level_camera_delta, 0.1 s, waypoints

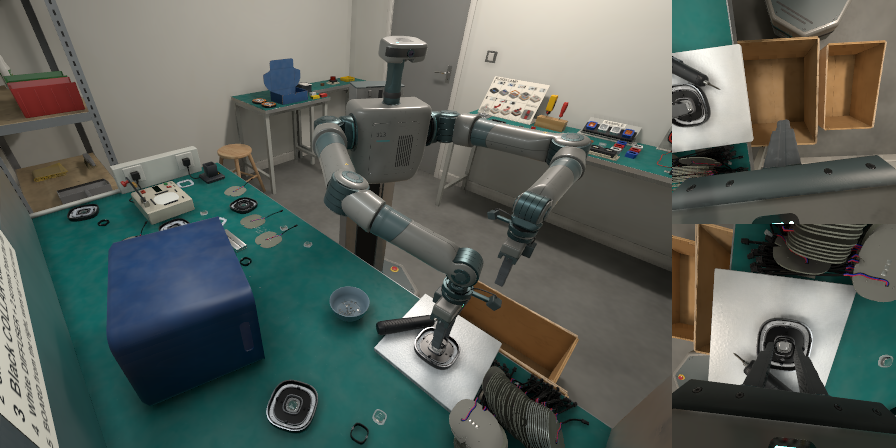R 302 757 555, 0 100 0, -68 0 -74, 37. L 509 692 711, 0 100 0, 66 1 75, 0. Base. Camera 825, 1 57 82, 100 -2 0

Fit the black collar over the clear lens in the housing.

R498507501500500501497 L500500500501500500501 B500500500
